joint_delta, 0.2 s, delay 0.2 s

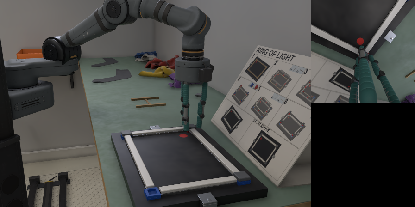R joints 33 53 53 54 -25 86 39, 225 -570 45, 0 0 -100, -50 87 0, 39. Torso joints 716. Base. Camera -582 -910 381, 83 47 -30, 50 -87 0

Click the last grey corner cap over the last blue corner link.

R518478477495486535486516
